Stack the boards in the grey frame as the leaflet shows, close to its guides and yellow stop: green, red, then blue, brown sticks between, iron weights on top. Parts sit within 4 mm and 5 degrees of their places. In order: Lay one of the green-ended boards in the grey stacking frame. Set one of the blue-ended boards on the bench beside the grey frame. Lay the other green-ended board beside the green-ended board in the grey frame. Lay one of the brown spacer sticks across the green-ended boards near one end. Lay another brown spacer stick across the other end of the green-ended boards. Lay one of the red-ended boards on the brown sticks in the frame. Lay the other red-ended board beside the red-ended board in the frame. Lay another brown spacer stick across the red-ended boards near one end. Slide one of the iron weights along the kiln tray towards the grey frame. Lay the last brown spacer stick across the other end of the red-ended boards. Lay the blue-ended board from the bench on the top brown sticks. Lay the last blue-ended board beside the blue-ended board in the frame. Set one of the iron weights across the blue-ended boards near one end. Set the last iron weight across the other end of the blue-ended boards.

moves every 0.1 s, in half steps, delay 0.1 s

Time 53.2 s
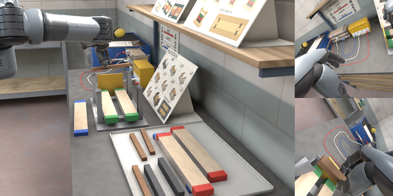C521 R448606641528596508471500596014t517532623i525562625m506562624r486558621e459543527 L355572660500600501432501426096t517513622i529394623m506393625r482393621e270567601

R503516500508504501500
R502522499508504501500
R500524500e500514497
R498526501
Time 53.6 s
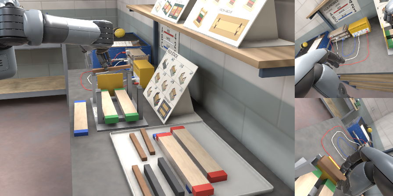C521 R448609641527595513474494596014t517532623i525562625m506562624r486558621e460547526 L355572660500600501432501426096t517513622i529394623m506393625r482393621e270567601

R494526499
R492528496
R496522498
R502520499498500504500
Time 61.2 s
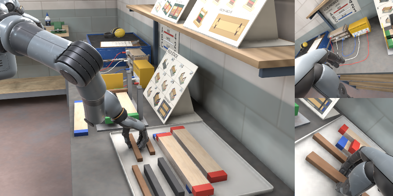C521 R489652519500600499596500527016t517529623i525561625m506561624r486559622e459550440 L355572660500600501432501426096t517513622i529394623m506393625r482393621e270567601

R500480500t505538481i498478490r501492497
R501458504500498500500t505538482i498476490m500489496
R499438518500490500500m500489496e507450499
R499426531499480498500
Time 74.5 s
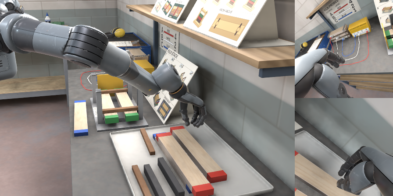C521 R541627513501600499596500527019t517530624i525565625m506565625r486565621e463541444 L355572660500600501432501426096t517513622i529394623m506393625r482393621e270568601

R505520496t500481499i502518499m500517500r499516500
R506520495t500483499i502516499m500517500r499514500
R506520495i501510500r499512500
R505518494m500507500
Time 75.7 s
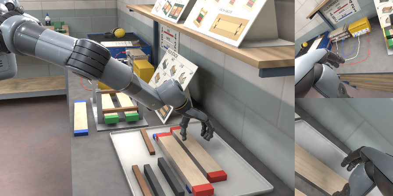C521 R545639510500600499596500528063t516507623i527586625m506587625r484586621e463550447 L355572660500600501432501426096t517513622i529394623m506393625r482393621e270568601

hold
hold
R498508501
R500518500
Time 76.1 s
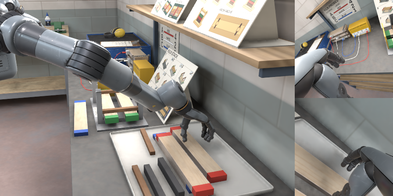C521 R545640509501600499596500528063t516507623i527586625m506587625r484586621e463550447 L355572660500600501432501426096t517513622i529394623m506393625r482393621e270568601

R501530502
R503536500
R500536500
R500532500
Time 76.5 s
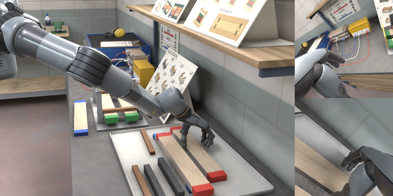C521 R545648510500600499596500528063t516507623i527586625m506587625r484586621e463556449 L355572660500600501432501426096t517513622i529394623m506393625r482393621e270568601

R500524500499502498500
R498516501
R500508500500500500500
hold
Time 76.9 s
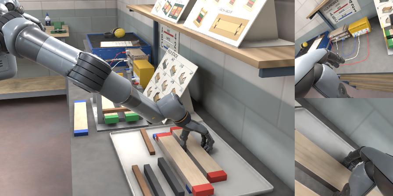C521 R545652510500600499596500527063t516507623i527586625m506587625r484586621e462560451 L355572660500600501432501426096t517513622i529394623m506393625r482393621e270568601

hold
R500500500t500505501i500498500m500497500r500497500
Rt500507501i500496500m500495500r500495500
Rt500506500m500495500
Rt500499500i500496500m500495500r500495500
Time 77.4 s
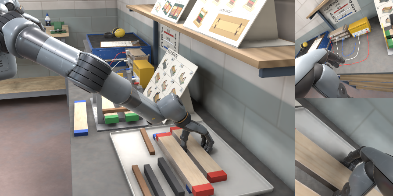C521 R545652510500600499596500527058t517510624i527584625m506584625r484584621e462560451 L355572660500600501432501426096t517513622i529394623m506393625r482393621e270568601

Rt501505500m500498500r500499500
Rt502522497i499489499m500494499r500497500
Rt503539491i499482497m500491498r500496499
R500498500t503542488i498479496m500489497r500494499
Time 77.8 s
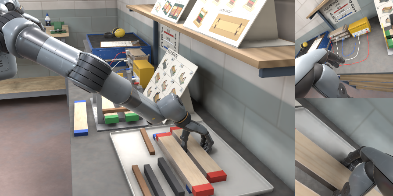C521 R545652510500600499596500527053t517512624i527582625m506582625r484582621e462560451 L355572660500600501432501426096t517513622i529394623m506393625r482393621e270568601

R500482500t504543487i498476495m500486497
R500460500t504542487i498475495m500485497
R498432501
R494412502e506432478
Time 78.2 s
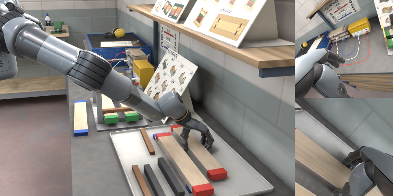C521 R545648510500600499596500527052t517514624i527581625m506582625r484582621e463557449 L355572660500600501432501426096t517513622i529394623m506393625r482393621e270568601

R486400508
R478398514
R470402523
R462408532
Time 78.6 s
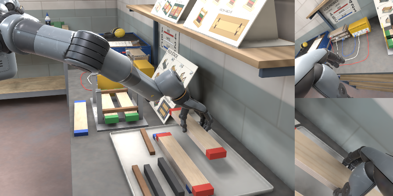C521 R542625512501600499596499527052t517514624i527581625m506582625r484582621e462539443 L355572660500600501432501426096t517513622i529394623m506393625r482393621e270568601

R452418545
R443430554
R436446565
R433460570500502500500
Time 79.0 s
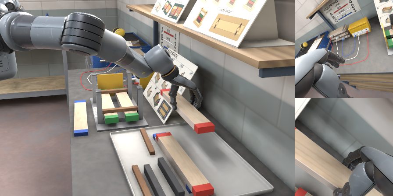C521 R531609522501600499596499527052t517514624i527581625m506582625r484582621e462532442 L355572660500600501432501426096t517513622i529394623m506393625r482393621e270568601

R431470574
R432478576
R431486577e521534537
R431490577e522536544
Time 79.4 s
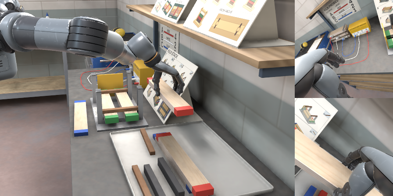C521 R518603537501600499597499526052t517514624i527581625m506582625r484582621e464536446 L355572660500600501432501426096t517513622i529394623m506393625r482393621e270568601

R431490577e521540550
R429494575501500502500
R429496575
R428496577
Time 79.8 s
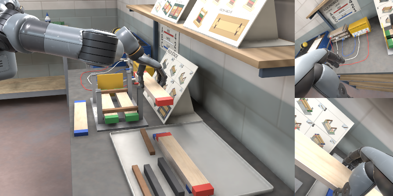C521 R502602554501600499597500526052t517514624i527581625m506582625r484582621e469545457 L355572660500600501432501426096t517513622i529394623m506393625r482393621e270568601

R428500577498502501500
R429502575e507536583
R429502575e501530583
R429502575e495528585
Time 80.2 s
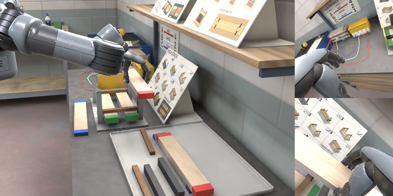C521 R487602571500600498597500525052t517514624i527581625m506582625r484582621e471555474 L355572660500600501432501426096t517513622i529394623m506393625r482393621e270568601

R427504575e489526587
R427506575e483524589
R428506574e478520588
R428508574503500500500e472516588
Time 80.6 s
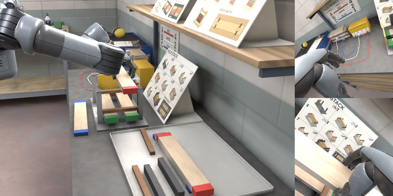C521 R469603590500600498597500525052t517514624i527581625m506582625r484582621e467562499 L355572660500600501432501426096t517513622i529394623m506393625r482393621e270568601

R430508573e468510583
R433506567
R448504553500500500500
R463504537
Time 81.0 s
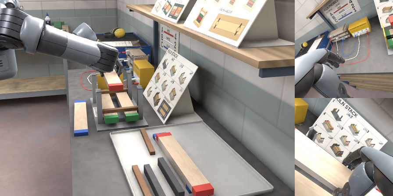C521 R456605604500600499597500525052t517514624i527581625m506582625r484582621e462563512 L355572661500600501432501426096t517513622i529394623m506393625r482393621e270568601

R481500518
R495498504
R502498499
hold
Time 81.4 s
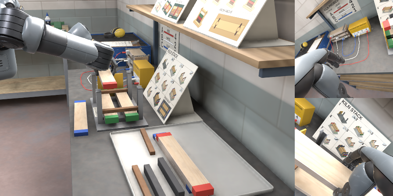C521 R451606609500600499597500525052t517514624i527581625m506582625r484582621e458564518 L355572661500600501432501426096t517513622i529394623m506393625r482393621e270568601

R500500500
R502510499500502500500
R502526496
R502546496
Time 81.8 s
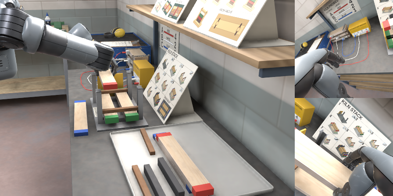C521 R451608609500600499597500524052t517514624i527581625m506582625r484582621e458565518 L355572661500600501432501426096t517513622i529394623m506393625r482393621e270568601

R500562497e494518495
R500574500e491520495
R500578500e488524497
R498570501e486522498
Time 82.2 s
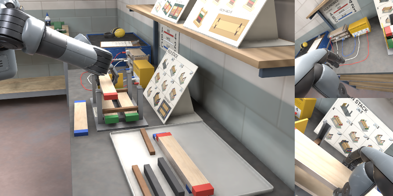C521 R451622609500600499597500524052t517514624i527581625m506582625r484582621e456570517 L355572660500600501432501426096t517513622i529394623m506393625r482393621e270568601

R498556504e487518503
R498540504
R500528500
R499512498
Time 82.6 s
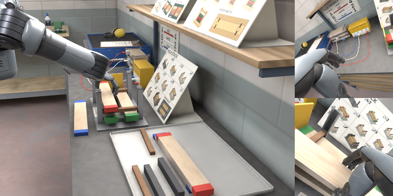C521 R451634609500600499597500524052t517514624i527581625m506582625r484582621e453573518 L355572660500600501432501426096t517513622i529394623m506393625r482393621e270568601

hold
R500498500501500502500
hold
R500500500t503532492i499482497m500489498r500495500
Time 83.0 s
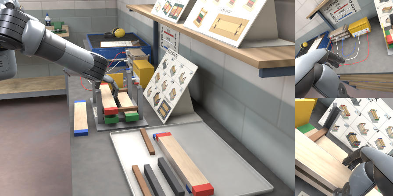C521 R451635609500600499597501524052t517514624i527581625m506582625r484582621e453574517 L355572660500600501432501426096t517513622i529394623m506393625r482393621e270568601

Rt501511499i500494500m500496500r500498500
R500498500t500499500i500501500m500501500r500501500
Rt500499500r500502500
R499496498t500499500i500502500m500502500r500502500
Rt500499500i500502500m500503500r500503500
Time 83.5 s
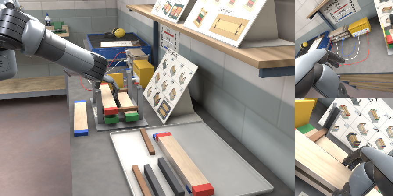C521 R451635609500600499597501524057t517510624i527583625m506583625r484583621e453574517 L355572660500600501432501426096t517513622i529394623m506393625r482393621e270568601

R500494500t500495500i501506500m500506500r499506500
R500482500t500490500i501510500m500510500r499509500
R502468496t500493500i501507500m500506500r499506500
R509454485t500497500i500502500m500502500r500502500
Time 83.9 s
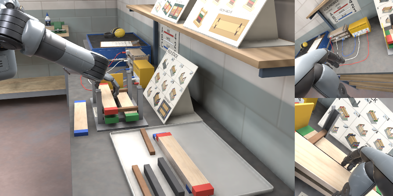C521 R451632609499600499597501524070t516504624i528591625m506591625r484590621e454573517 L355572660500600501432501426096t517513622i529394623m506393625r482393621e270568601

R519448472i500497500m500498500r500498500
R535458447e537480450
R551470425e545480427
R556486416t500501500e541484412
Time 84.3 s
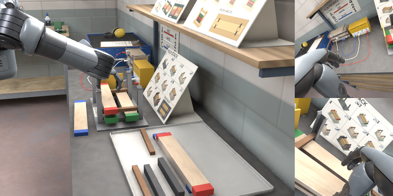C521 R458621598500600500597500524070t516503624i527590625m506590625r484590621e462569506 L355572661500600501432501426096t517513622i529394623m506393625r482393621e270568601

R558496412e534484407
R557500410e526482403
R555506411499498498500e519478404
R554508413e513474406
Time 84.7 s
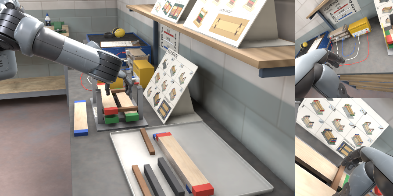C521 R471621579500600500597500524070t517504624i527589625m506590625r484590621e468565484 L355572660500600501432501427096t517513622i529394623m506393625r482393621e270568601

R554512410e507470405
R554514413e502464412
R554514413e496458414
R554516413500498500500e492454418
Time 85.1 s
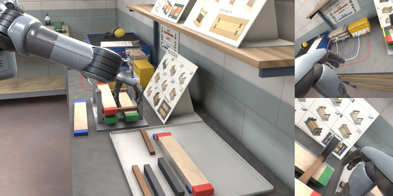C521 R483624559500600499597500525070t517504624i527589625m506590625r484590621e469557464 L355572660500600501432501426096t517513622i529394623m506393625r482393621e270568601

R554516413e488450426
R554516413
R555516414
R555518414
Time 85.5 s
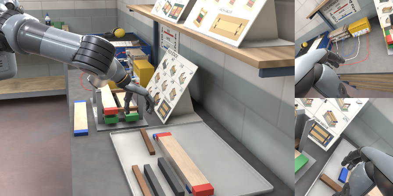C521 R495628539500600500597500526070t517504624i527589625m506590625r484590621e465546449 L355572660500600501432501426096t517513622i529394623m506393625r482393621e270568601

R558516414500498500500
R558516414
R556516413
R556518413
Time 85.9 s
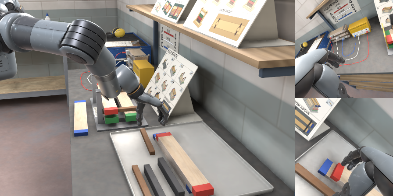C521 R505631523500600499596500527070t517504624i527589625m506590625r484590621e462537442 L355572660500600501432501426096t517513622i529394623m506393625r482393621e270568601

R558518412
R556516413
R556516413500498500500
R554516417
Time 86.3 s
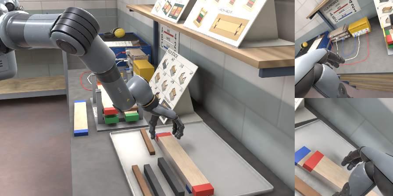C521 R520635501500600500596500528070t517504624i527589625m506590625r484590621e457529437 L355572660500600501432501426096t517513622i529394623m506393625r482393621e270568601

R551516422
R542512437
R530508454
R516504478
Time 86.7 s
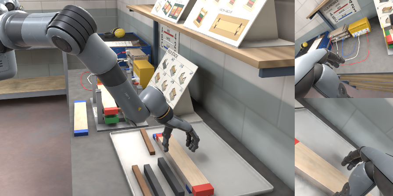C521 R528638488500600500596500528070t517504624i527589625m506590625r484590621e457529436 L355572660500600501432501426096t517513622i529394623m506393625r482393621e270568601

R505500494
hold
hold
R500512500t500501500i500498500m500497500r500498500
